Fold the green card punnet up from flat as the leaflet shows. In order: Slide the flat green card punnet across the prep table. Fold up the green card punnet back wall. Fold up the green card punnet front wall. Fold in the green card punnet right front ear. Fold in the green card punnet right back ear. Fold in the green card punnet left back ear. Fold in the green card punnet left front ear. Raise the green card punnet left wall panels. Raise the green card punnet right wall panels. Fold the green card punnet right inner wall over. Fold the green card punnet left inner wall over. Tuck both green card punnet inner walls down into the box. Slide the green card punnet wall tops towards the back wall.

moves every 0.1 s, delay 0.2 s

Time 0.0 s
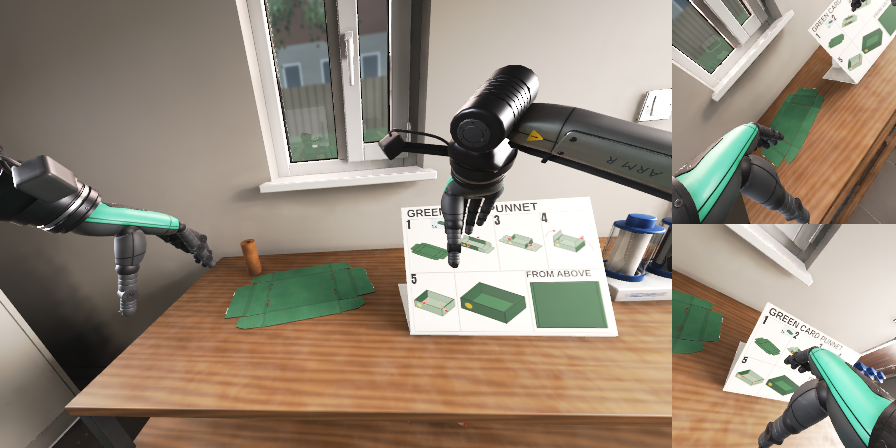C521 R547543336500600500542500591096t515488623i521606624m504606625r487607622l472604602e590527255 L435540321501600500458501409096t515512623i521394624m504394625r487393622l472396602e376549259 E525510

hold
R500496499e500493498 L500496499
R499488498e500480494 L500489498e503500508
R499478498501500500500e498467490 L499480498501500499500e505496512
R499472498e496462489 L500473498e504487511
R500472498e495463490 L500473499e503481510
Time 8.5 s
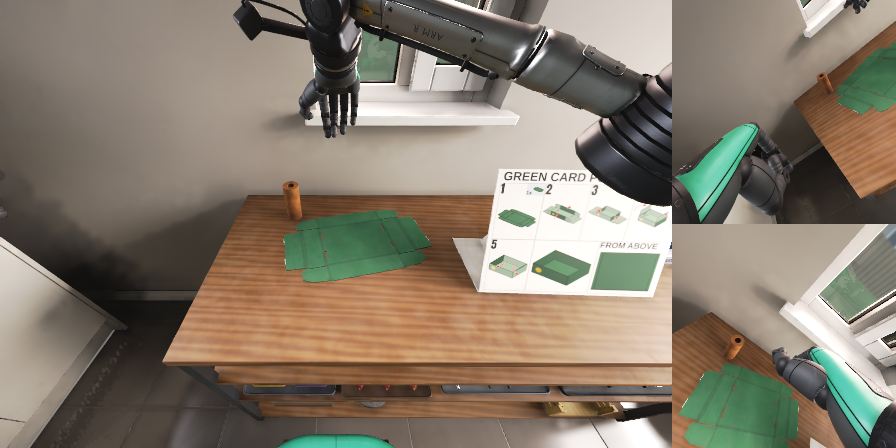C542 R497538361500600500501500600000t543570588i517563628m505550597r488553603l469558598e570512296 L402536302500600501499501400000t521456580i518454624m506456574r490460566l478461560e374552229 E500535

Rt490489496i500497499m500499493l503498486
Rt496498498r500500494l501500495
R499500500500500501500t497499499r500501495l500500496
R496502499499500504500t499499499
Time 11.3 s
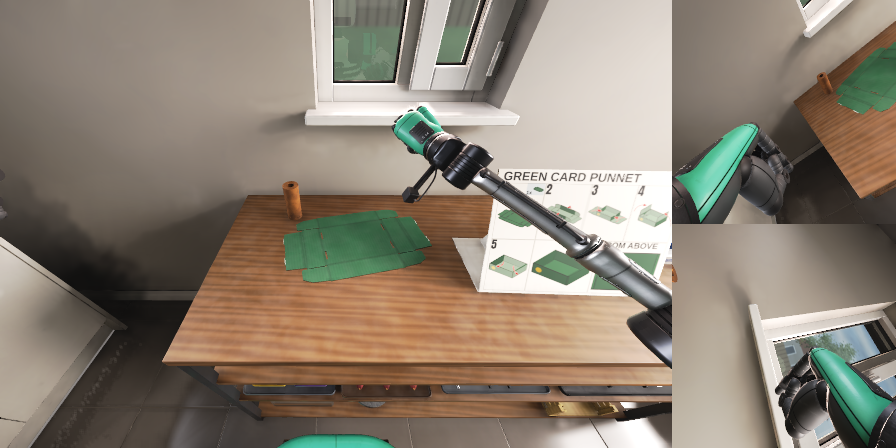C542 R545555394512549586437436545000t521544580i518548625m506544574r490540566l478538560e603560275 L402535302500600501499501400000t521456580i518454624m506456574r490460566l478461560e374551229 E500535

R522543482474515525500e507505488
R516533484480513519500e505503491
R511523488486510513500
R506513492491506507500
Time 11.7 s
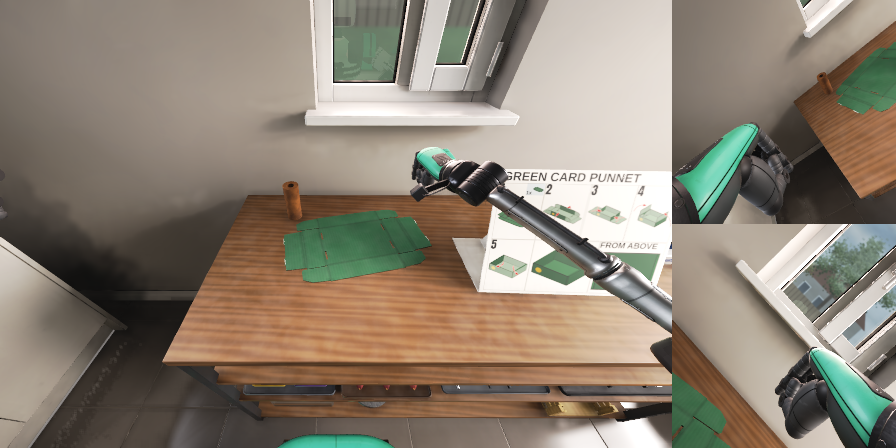C541 R557579385498584554483446583000t521544580i518548625m506544574r490540566l478538560e608564267 L402536302500600501499501400000t521456580i518454624m506456574r490460566l478461560e374552229 E500535

R502505496
hold
R500500500500500500500
hold
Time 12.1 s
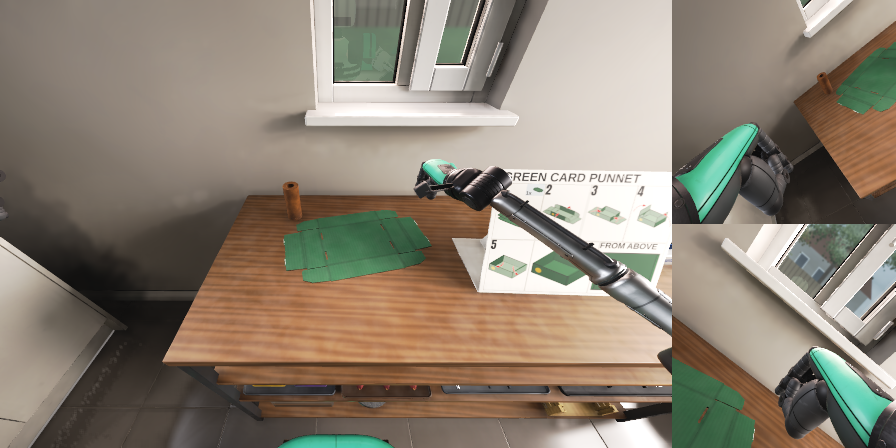C541 R559582382495588548491452587000t521544580i518548625m506544574r490540566l478538560e608565266 L402536302500600501499501400000t521456580i518454624m506456574r490460566l478461560e374552229 E500535

hold
Le501503504
Le502507509
Le503509511
Le504509512
L501500501e504509513
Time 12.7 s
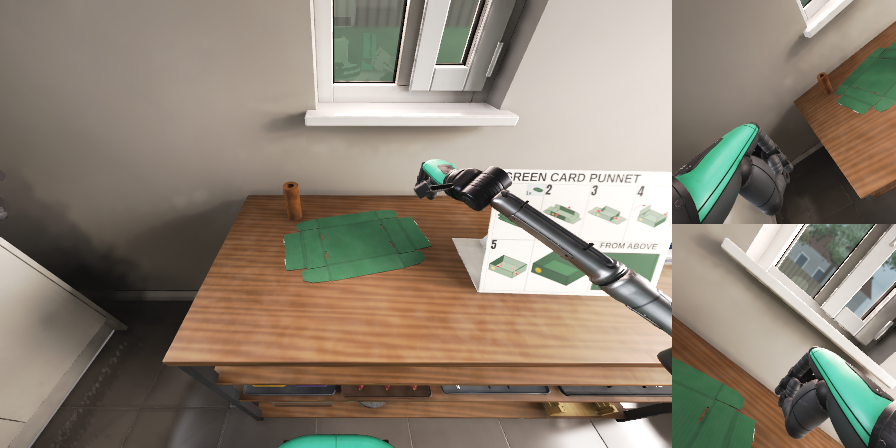C541 R559582382495588548491452587000t521544580i518548625m506544574r490540566l478538560e608565266 L402536302500600501499501400000t521456580i518454624m506456574r490460566l478461560e374553231 E500535

R500510508 L509509510502500500500e505511510
R501524520 L519522524504500500500
R502533527 L525530533506500500500
R501536529 L527533535506499500500
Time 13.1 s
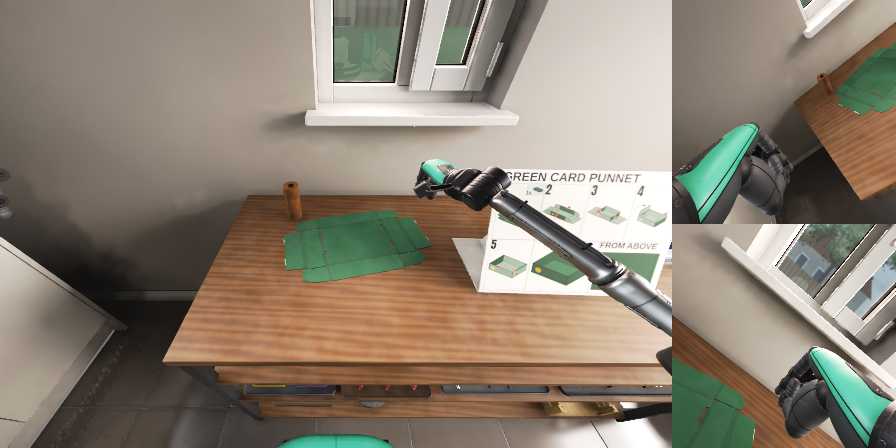C541 R559584383495588548491452587000t521544580i518548625m506544574r490540566l478538560e607565267 L403537303500600502499502400000t521456580i518454624m506456574r490460566l478461560e376557236 E500535

R501536528 L527533535507499500500
R501535528 L527532535507500500500
R501535528 L527532534507500500500
R501534528 L528532535507499499500
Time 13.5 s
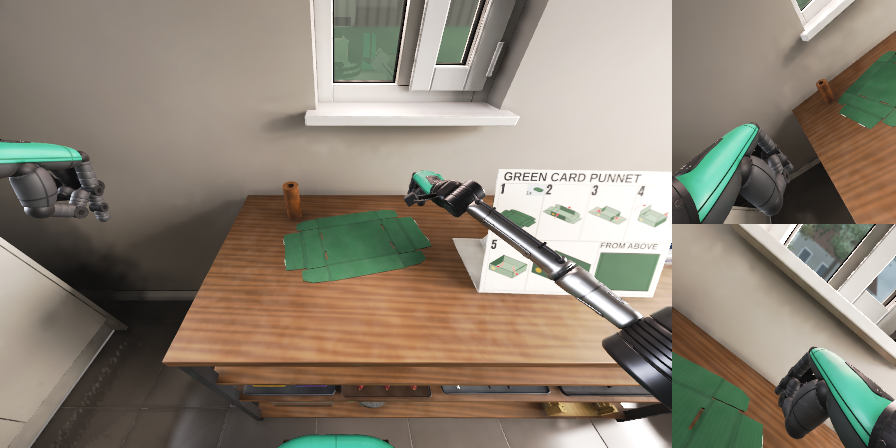C541 R559600396495588547490453588000t521544580i518548625m506544574r490540566l478538560e596570275 L415552320500599510500510401000t521456580i518454624m506456574r490460566l478461560e377559236 E500535

R501525519 L528532536508499499500
R501511508 L527532536508499499500
L528532535508500499500
L528532535508500500500
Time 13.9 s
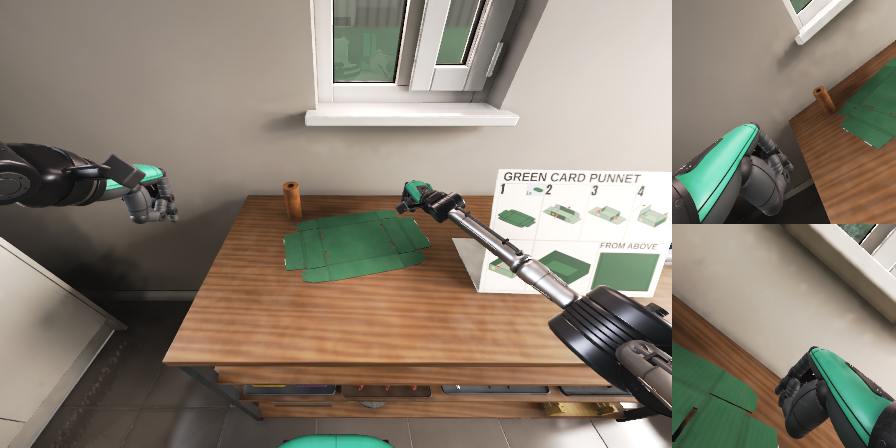C542 R560612406495588547490452587000t521544580i518548625m506544574r490540566l478538560e587570281 L426566335499598519501519402000t521456580i518454624m506456574r490460566l478461560e377557242 E500535

L528532535507499500500
L528532535507499500500
L528532536507500500500
L528533535507499500500
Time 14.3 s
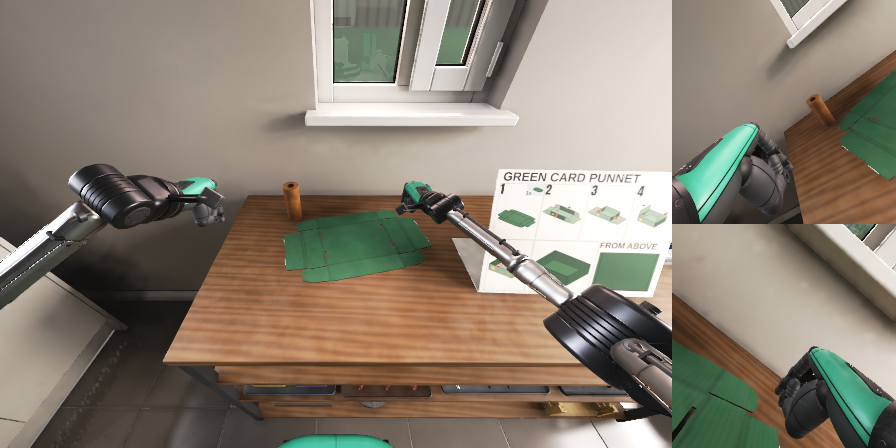C541 R560612406495588548490452587000t521544580i518548625m506544574r490540566l478538560e587571281 L437580350499596528502528404000t521456580i518454624m506456574r490460566l478461560e388570253 E500535

R500499500 L527533535507499499500
L527532535508499499500
L526532535508499500500
L527533535507499500500
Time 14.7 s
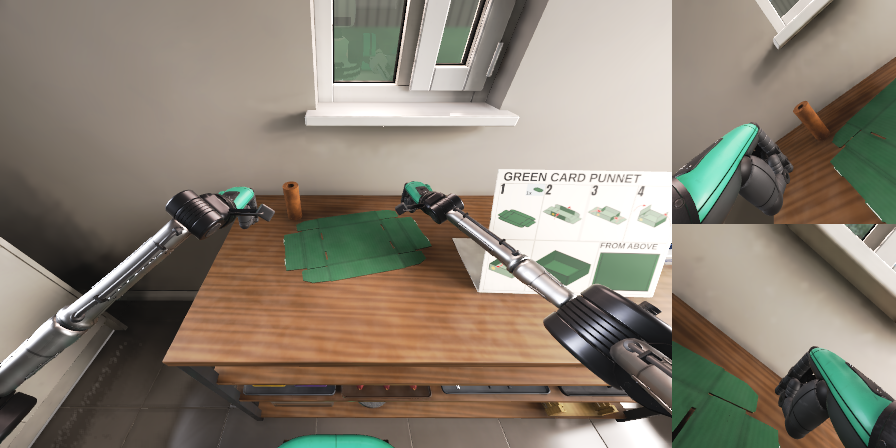C541 R560612406495588548490452587000t521544580i518548625m506544574r490540566l478538560e587570281 L447592363499594535502535406000t521456580i518454624m506456574r490460566l478461560e398579259 E500535

L527533536507499500500
L526533535507499500500
L519524525505499500500
L508511510503500500500
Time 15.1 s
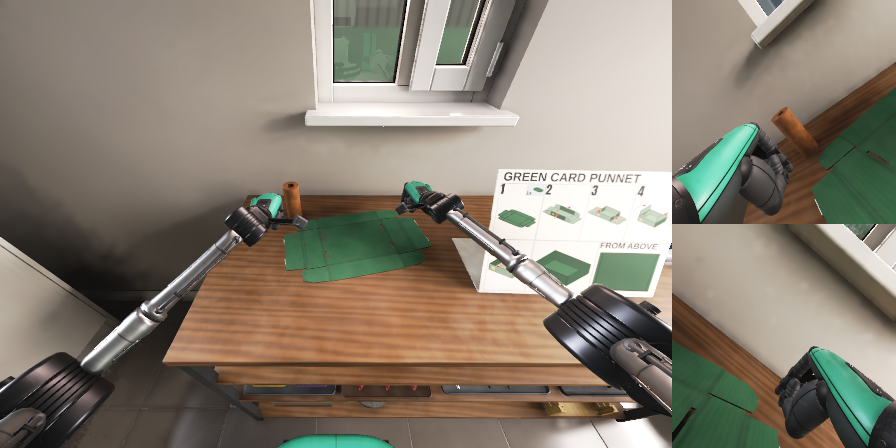C541 R560612406495588548490452587000t521544580i518548625m506544574r490540566l478538560e587570281 L460608381498589545503545411000t521456580i518454624m506456574r490460566l478461560e417587268 E500535

hold
hold
hold
hold
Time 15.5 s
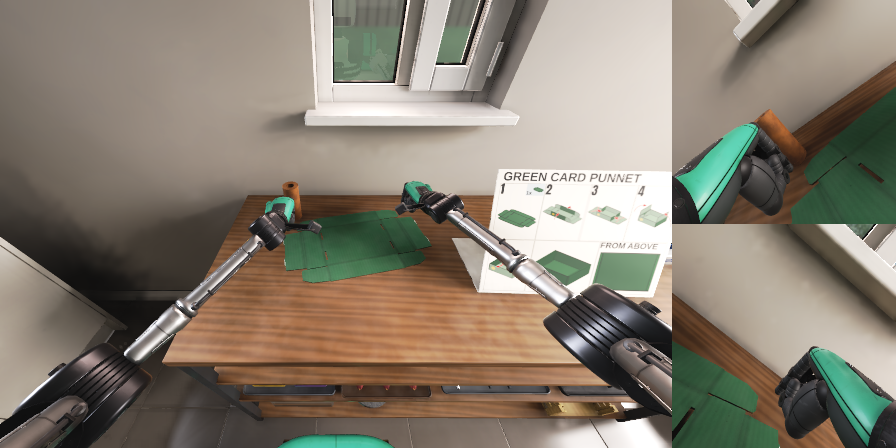C541 R560612406495588548490452587000t521544580i518548625m506544574r490540566l478538560e587570281 L464612385498588548503548412000t521456580i518454624m506456574r490460566l478461560e420588269 E500535

R499510500 L500509500
R498519499 L500518500
R498521498 L500521500
R499516499 L499517500
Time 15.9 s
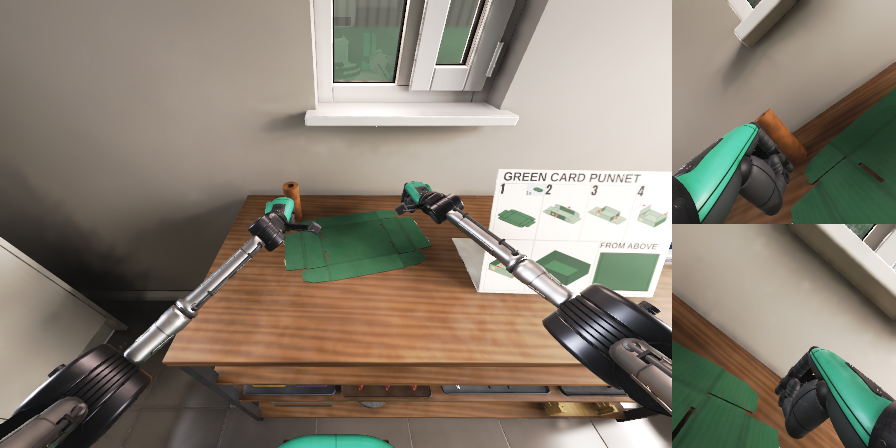C541 R559615406495588548490452587000t521544580i518548625m506544574r490540566l478538560e585572281 L463615385498588548503548412000t521456580i518454624m506456574r490460566l478461560e421588268 E500535

R500514499 L499514500
R500511500 L500511499
R500506500
hold
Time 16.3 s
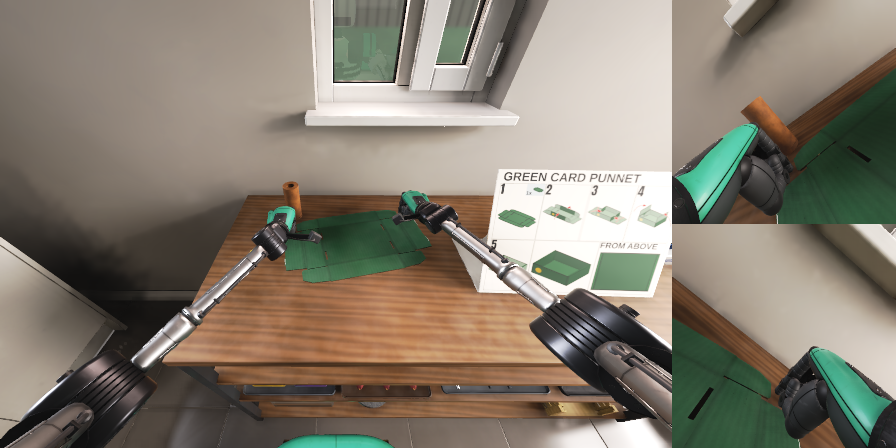C541 R559622406495588548490452587000t521544580i517548625m506544574r490540566l478538560e583573281 L463622385498588548503548412000t521456580i518454624m506456574r490460566l478461560e422590267 E500535

L500503501i500498501
hold
R500504499i500499499 L501503500
R498504495 L503503495
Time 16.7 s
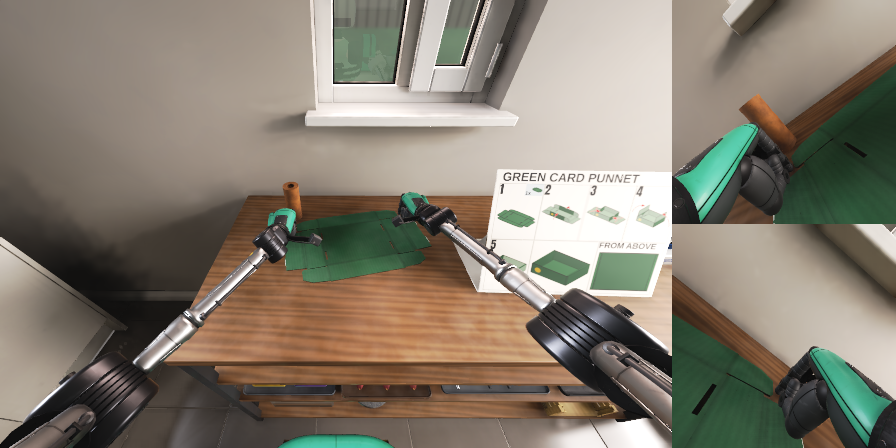C541 R559622406495587548490451587000t521544580i517549625m506544574r490540566l478538560e583574282 L463622386498588548503548413000t521456580i517453624m506456574r490460566l478461560e423590267 E500535

R496503489i500497499 L505503490499501500500i499499500
R494502481498501500500i501494498 L500502481497503500500e484500490
R494501473497503500500i500494498e515514478 L493501472495505500500i500501500e472497485
R493501465496504500500i501494498 L486502464493507501500e462493480
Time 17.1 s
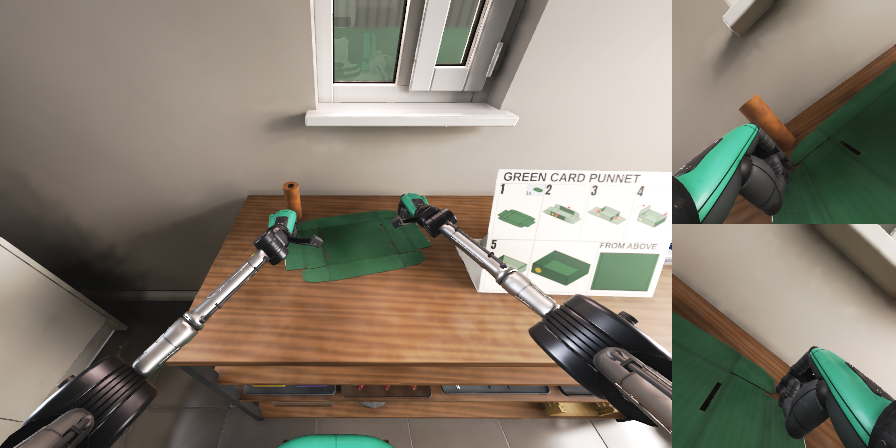C541 R558622403495588548491452587000t521544580i516552626m506544574r490540566l478538560e585577277 L465622382499588548502548412000t521456580i516448626m506456574r490460566l478461560e420591264 E500535

R492501460496505500500i501495498 L482502460492509501500
R491501458495506500500 L481502460492510500500i500504499
R491501458495506500500i501495498 L482502462492509500500i501505499
R491501458495505500500i500499500 L485503470494507501500i501506498
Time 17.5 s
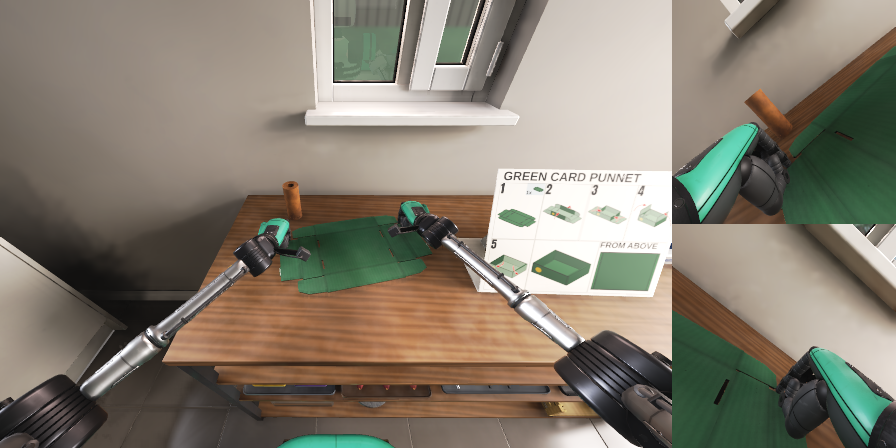C541 R555622388497590544496456590000t521544580i517549625m506544574r490540566l478538560e591583265 L459622367503592540492540409000t521456580i516445626m506456574r490460566l478461560e404586255 E500535

R491501458495505499500 L490503478495505501500i501507498
R491501459495506499500i500498499e509505479 L495503488496503500500i501508498
R492501462495506500500i501494498e508503481 L498504495i502510497
R493501468495504500500i500496498
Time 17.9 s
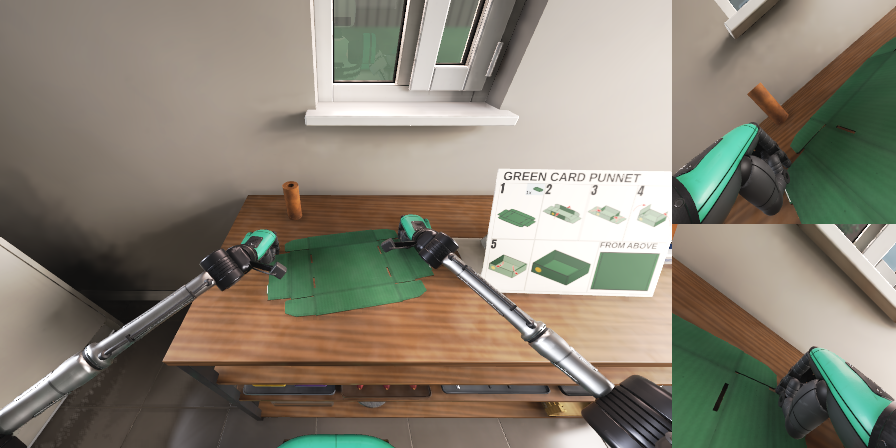C541 R551622372500592540503460592000t521544580i517550625m506544574r490540566l478538560e594587257 L454622357505594534484535408000t521456580i516446626m506456574r490460566l478461560e396582251 E500535

R495501475496503500500 Li502510497
R495502481497502500500i501494498
R496502486498502500500i501495498 Li501508497
R498502492
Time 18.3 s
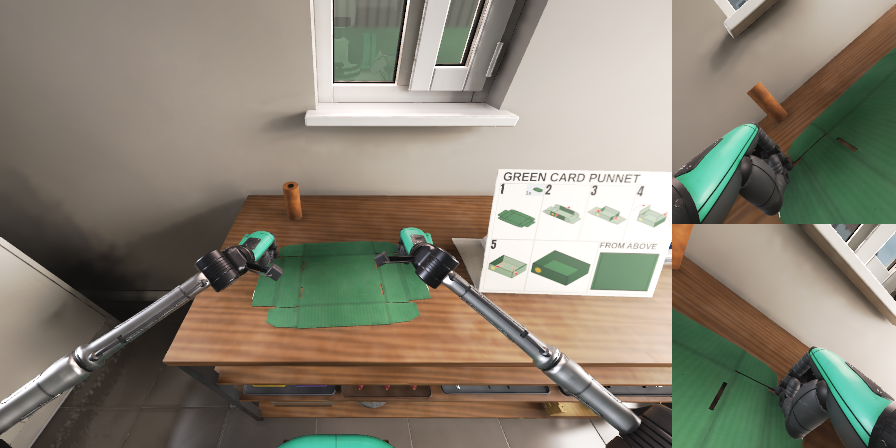C541 R548622358503594534509466593000t521544580i517547624m506544574r490540566l478538560e597588249 L454622356506594533484534407000t521456580i518452625m506456574r490460566l478461560e395581250 E500535

Ri500496498
Ri500500499
hold
B499500500
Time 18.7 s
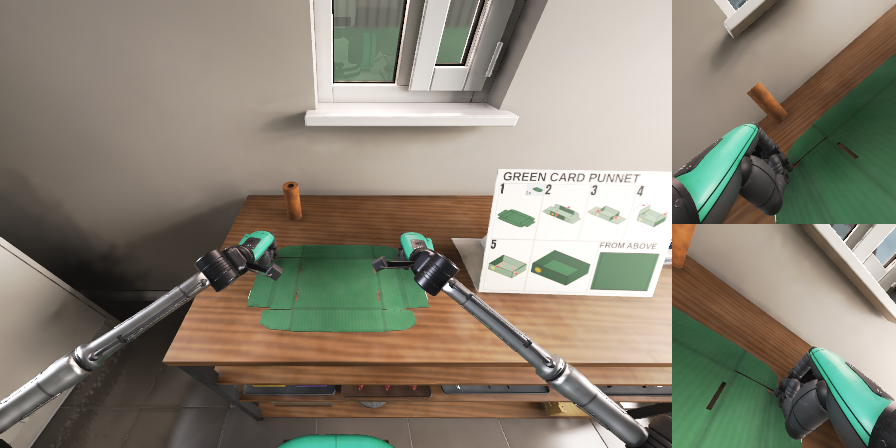C541 R548622355503594533511466594000t521543580i518544623m506544574r490540566l478538560e597589248 L454622356506594533484534407000t521456580i517454624m506456574r490460566l478461560e395581250 E500535

Li501505498 B491500500
Ri500501500 B476500500
Li501506498 B461499500
Ri500498499 L500504491 B451499499
Li501510496 B447499499
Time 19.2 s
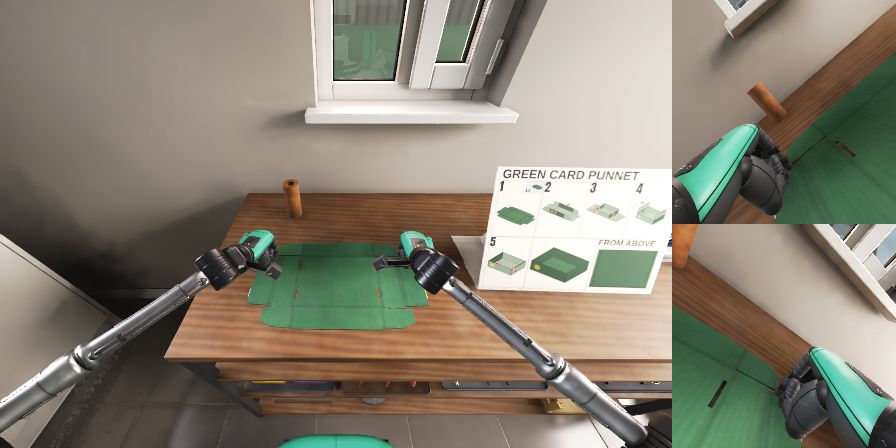C542 R548622355503594533511467594000t521544580i517546624m506544574r490540566l478538560e597588244 L454621356506594533484534407000t521456580i517449626m506456574r490460566l478461560e395580246 E500535

Li501508497 B450499500
Li501505498 B460499500
Li501505498 B475499500
hold
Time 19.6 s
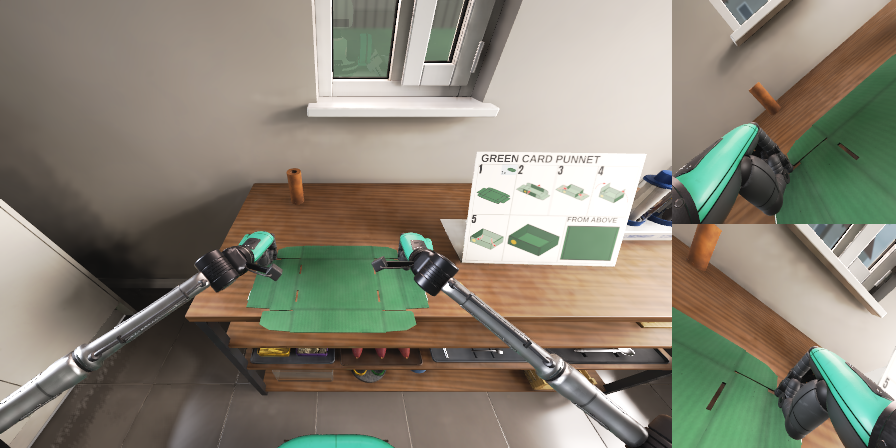C541 R548622355503594533511466594000t521543580i518544623m506544574r490540566l478538560e597589248 L453622356506594533484534407000t521456580i518455623m506456574r490460566l478461560e395581250 E500535

Lt500499500
Ri499501500
Ri499502501
Li500499500
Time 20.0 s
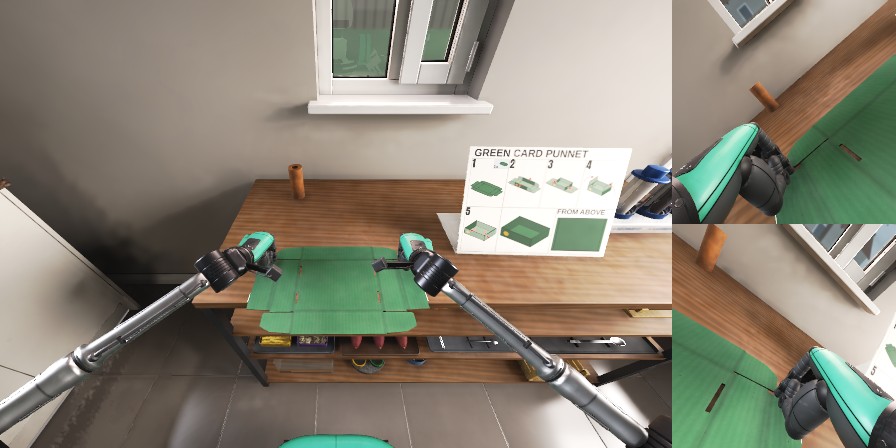C541 R548622355503594533511466594000t521543580i518544623m506544574r490540566l478538560e597589249 L453622356506594533484534407000t521457581i518459622m506456574r490460566l478461560e394581250 E500535

Ri499504501 Li499499500
Ri499505501 Li499499500
Li499497501
hold
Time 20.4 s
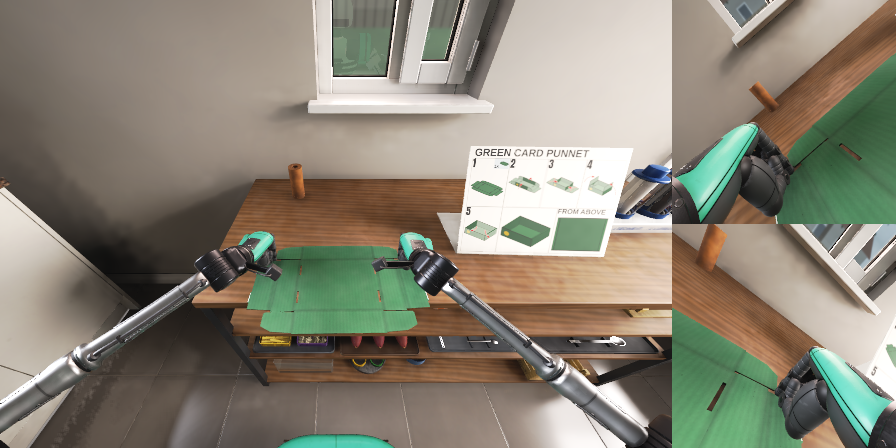C541 R548622355503594533510467594000t521544580i518546624m506544574r490540566l478538560e597589249 L454622356506594533483533407000t521457581i518458622m506456574r490460566l478461560e395581250 E500535

Li499496502
R500501501i499505502 L500501501500500500500
R500501498i498506502 L500501499i499495501
R500501495 L500501497i498493502
R501501493 L501502494
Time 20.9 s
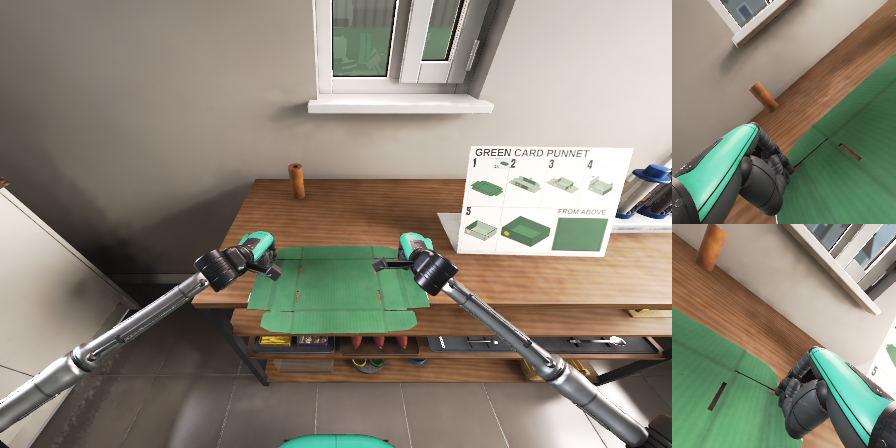C541 R547622355503594533510467594000t521544580i517548625m506544574r490540566l478538560e597589248 L454621356506594533483533407000t521456581i518456623m506456574r490460566l478461560e394581250 E500535

R502501492 L501502493i498495502
R502501491 L501502493i498496501
R501501492 L501501494i499500500
R500494497499500500500 L501495497
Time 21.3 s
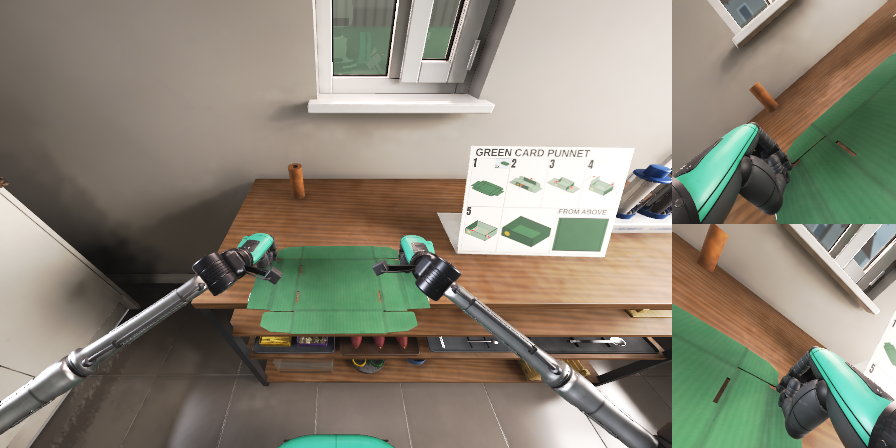C541 R548622352503594533510467594000t521544580i516553626m506544574r490540566l478538560e598589246 L454621353506594533483534407000t521456580i517449626m506456574r490460566l478461560e394581248 E500535

R498486504498499500500i500498499 L501487500499502500500
R494483511494496500500i501495499 L505480498499506500500i500503499
R490485515490494499500 L509480492499510501500i500503499
R487488517486492499500i501497499 L513480487499513501500
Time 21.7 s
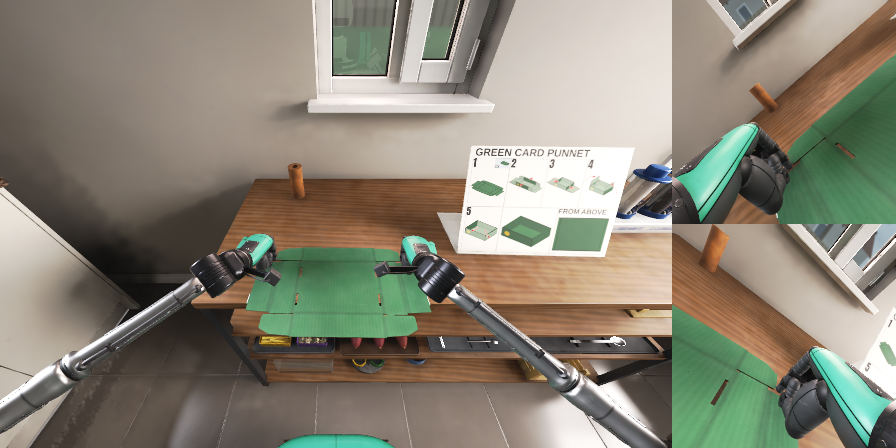C541 R547619351503595532510468594000t521544580i516552626m506544574r490540566l478538560e599588246 L454619352507594532483533407000t521456580i517449625m506456574r490460566l478461560e393579248 E500535

R485490518484491499500i500499500 L515481484498516501500i500502499
R484490519484490500500 L516481482498517501500i500501500
R484490519484490500500 L517481482498518501500
R483490518483490499500 L517481481497518501500
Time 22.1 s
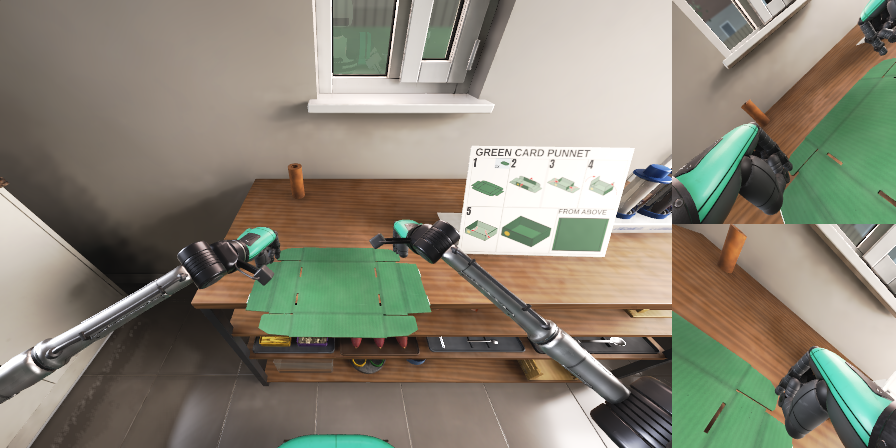C541 R542614357502599514499486599000t521544580i517548625m506544574r490540566l478538560e595585260 L459611347511595529466531411000t521456580i517452624m506456574r490460566l478461560e388573250 E500535

R483491518484490499500 L516481482498517500500
R489493512489493500500 L511487488499512500500
R496497505 L505495495
L502499498
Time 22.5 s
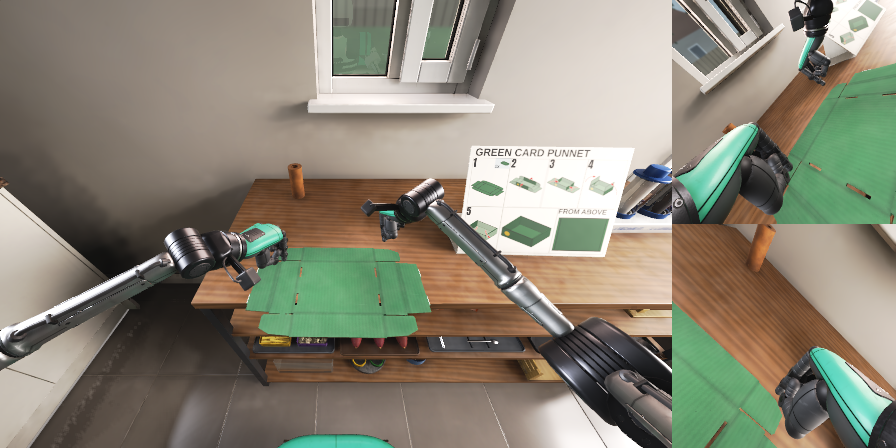C541 R535611364502599490485511598000t521544580i517548625m506544574r490540566l478538560e585578276 L467603340516596523445528422000t521456580i517452625m506456574r490460566l478461560e384565252 E500535

hold
hold
hold
Lt500500501i500498501
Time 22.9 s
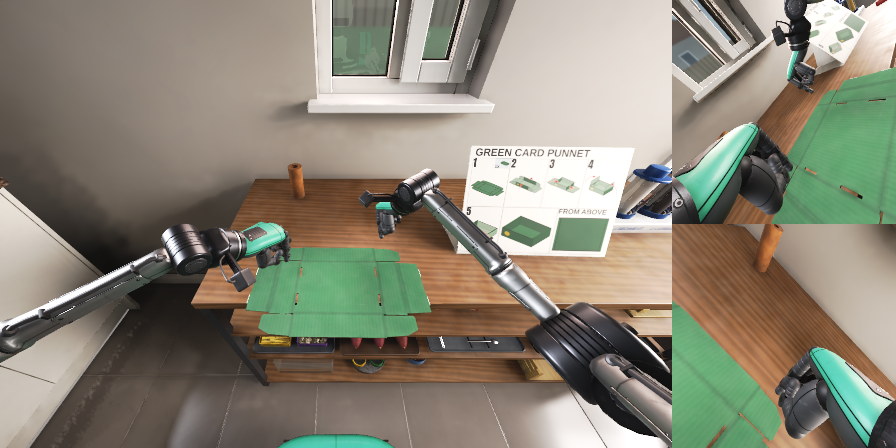C541 R534610365502599486482514597000t521544580i517548625m506544574r490540566l478538560e583577278 L468601338517596522441528424000t521456580i517452625m506456574r490460566l478461560e384564252 E500535

Lt500501513i499486503m500500508
Lt497514535i500469505m499490530
Lt495541542i502454502m499462547l501500500
Lt495552528i506455498m500441540
Lt497542508i505474496m501448519
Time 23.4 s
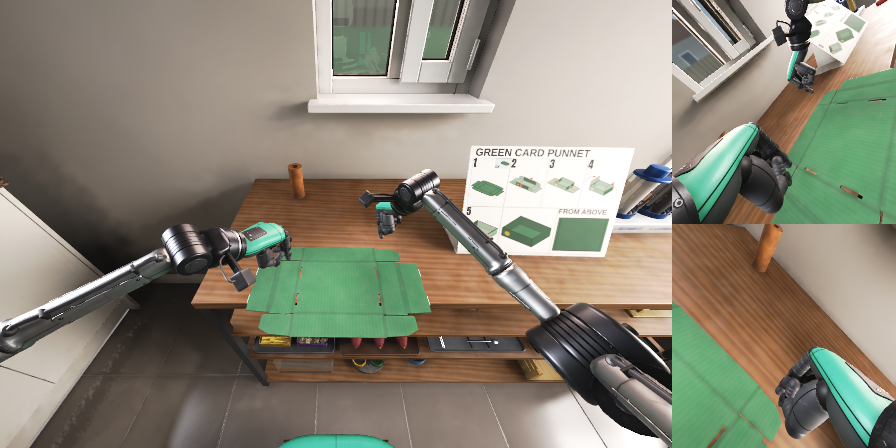C541 R534610365502599486482514597000t521544580i517548625m506544574r490540566l478538560e583577278 L468602338517596522441528424000t520457596i517441627m506456586r490460566l478461560e384564252 E500535

Lt499519499i504487497m501474504
Lt500508498i502492498m501491499
hold
R492501502498500499500 L504501495499503500500t500493501i501502500m500503499
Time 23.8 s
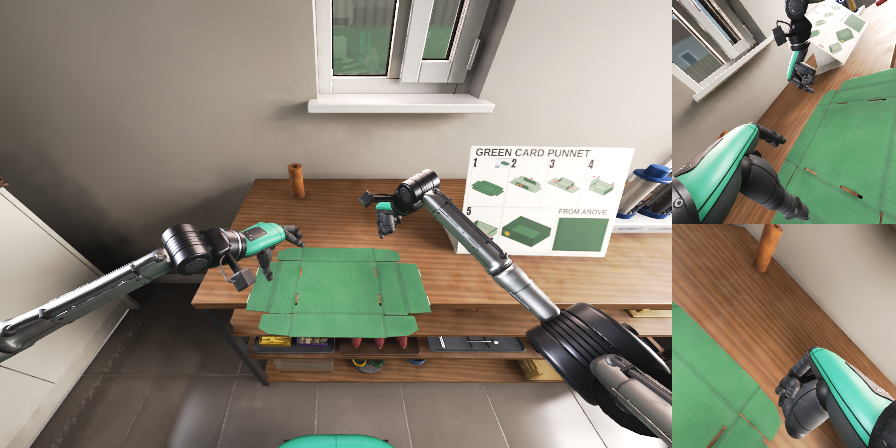C541 R534610365502599486482514597000t521544580i517548625m506544574r490540566l478538560e583577278 L468602338517596522441528424096t515510624i522400626m506396626r490460566l478461560e384564252 E500535

R473506509494500499500 L516503483499510500500t500488501i501509500m500510500
R456510516490500498500 L526506472500517500500t500489501i500510500m500512500
R449512518488500498500 L530507468500519500500t500489500i500507499m500513500
R453512516489500498500 L531507468500519501500t500490500i500508499m500512500
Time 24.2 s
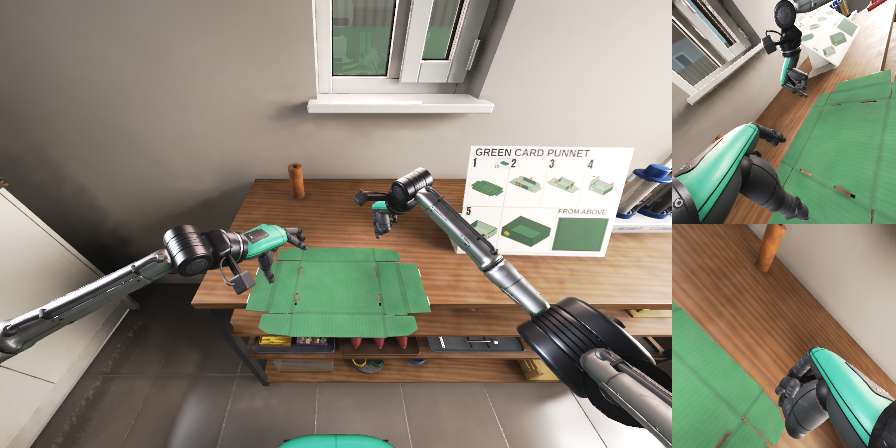C541 R530611366503598482483518597000t521544580i517548625m506544574r490540566l478538560e578576281 L471602335518596520436527428089t515505625i524402627m506399625r490460566l478461560e383564253 E500535

R462512510491501498500 L532507467500520501500t500497500i500501500m500501500
R472511504493500498500 L532507467500520500500t500486499i500508500m500506499r500500498l501499498
R480512500495500499500e473481507 L532506467499519500500t500498500i500503500m500503500r500501500l501500500
R485512498496500499500e480483505 L527505472499516500500t500493500i500504500m500505500r500501500
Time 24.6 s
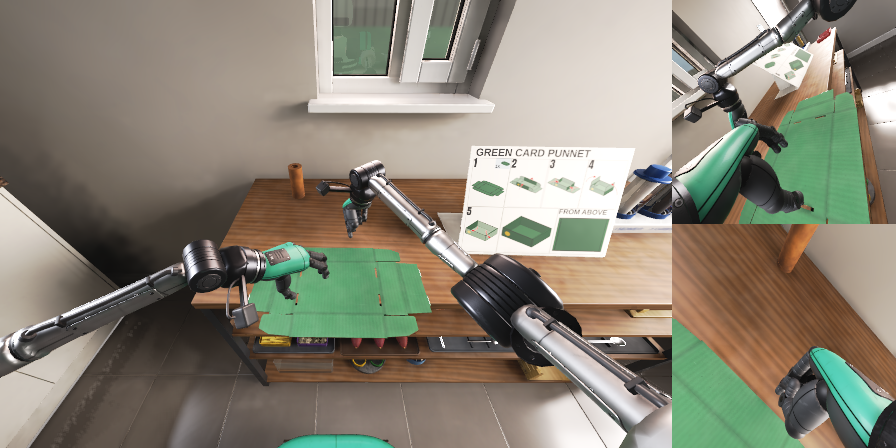C542 R510617372506593464484536592000t521544580i517548625m506544574r490540566l478538560e551564293 L486606319522597514417526451067t515493625i524411626m506412625r490460566l478461560e387567255 E500535

R487512498496500499500e477481504 L515503485500509500500t500504500m500500501r500500501l500500501
R489510496496500499500e478484502
R493507493497500499500e494497500
R498505490498500500500e509509500
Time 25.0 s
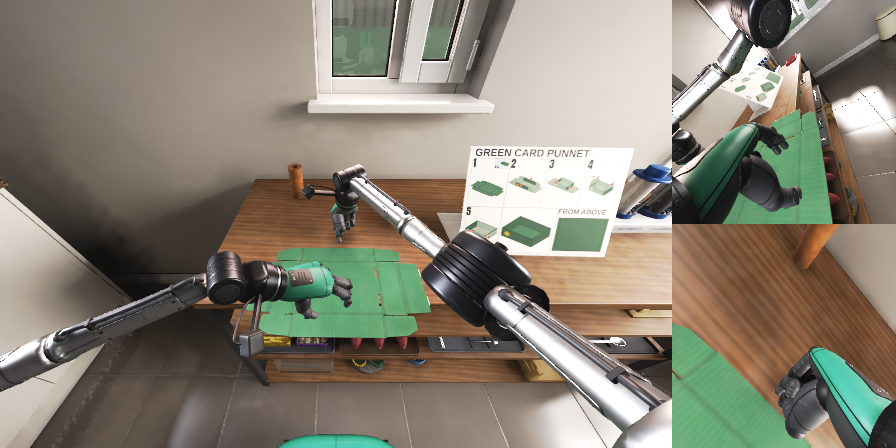C541 R504621371507591458484542589000t521544580i518546624m506544574r490540566l478538560e543557295 L495608311524597509409525467056t515487625i523415626m506416625r490460566l479461559e389570257 E500535

R500505489498500500500i499506502e515512499
R502504489498500500500e514510499
R501504488497500500500i499507502e513510498
R501504489i498509503e510509498
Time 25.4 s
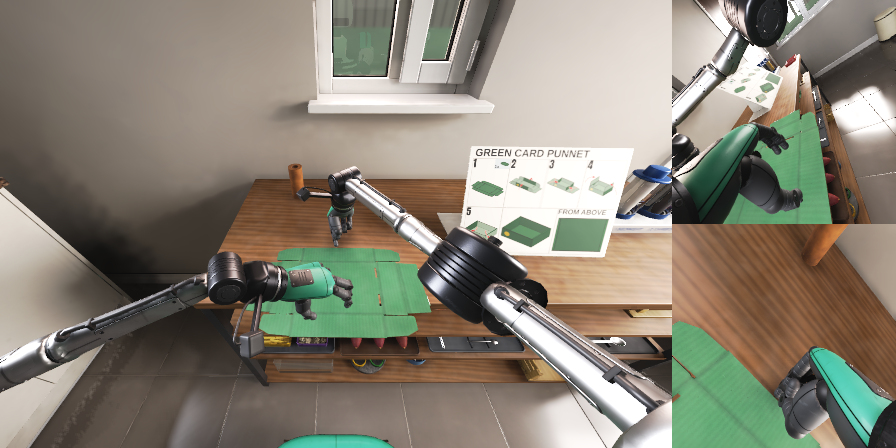C541 R502621368508589456484545588000t521544580i518543623m506544574r490540566l478538560e545558295 L495608311524597509409526467060t515491624i523416626m506415626r490460566l479461560e389570257 E500535

Ri498509503e506506498
L500499500
hold
Ri498510503
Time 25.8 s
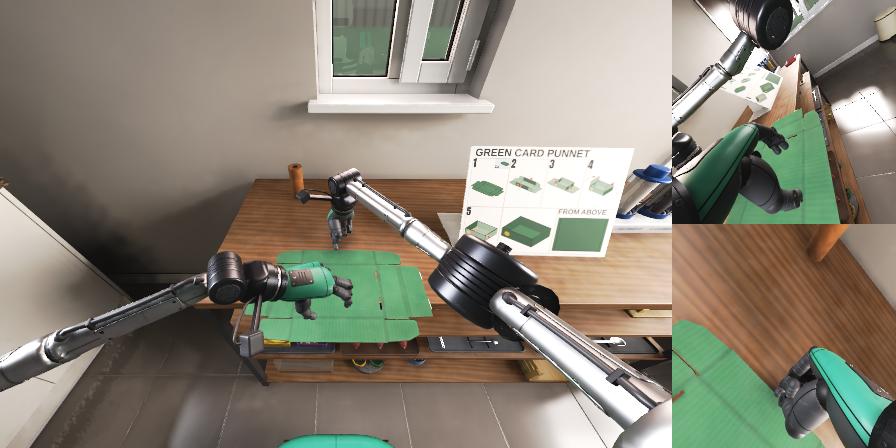C541 R502621365508588454484547587000t521544580i518544623m506544574r490540566l478538560e547560295 L495608311524597509409526467060t515491624i523416626m506415626r490460566l479461560e389570258 E500535

R503504500499500499500 L501503499
R509501505498500499500 L504511495500502500500
R516499509498500499500i498513504e499488505 L506518491
R521499508498501499500i498514504e505488505 L506520491499502500500
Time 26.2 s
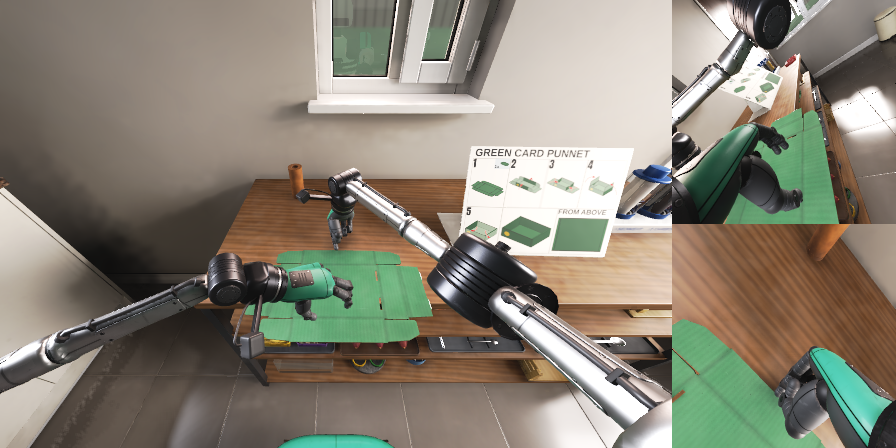C541 R503621366508588453484548587000t521544580i518544622m506544574r490540566l478538560e547560295 L495609310524597509409526467060t515491624i523416626m506415626r490460566l479461560e389570257 E500535

R526500506498501499500i499507502e511493504 L505517493500502500500
R528502503498500500500i499504502 L503514496
R525504501498500500500i499501501 L501511498
R515503500i500501500 L501509500
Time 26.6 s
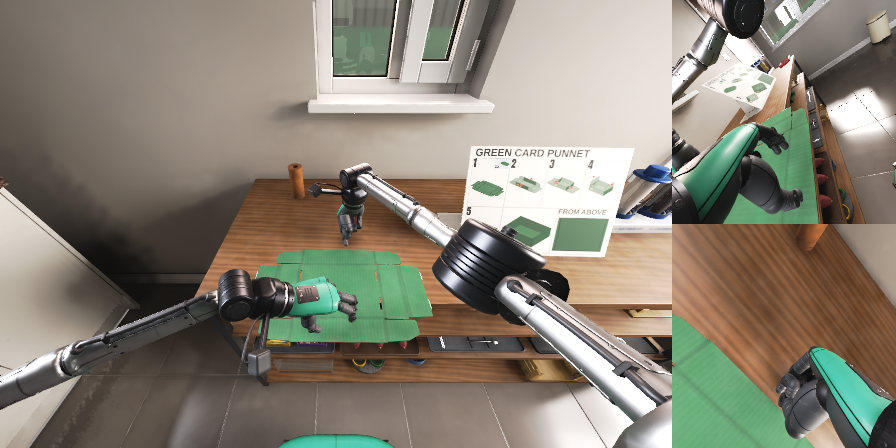C541 R513620369508586450485550585000t521544580i517549624m506544574r490540566l478538560e550555297 L498618306524597508408526471060t515491624i523416626m506415626r490460566l479461560e391573256 E500535

R506502498499500499500i499503501 L501508500
R501501494
R501501490i500500501
R501502487499500500500i500501500
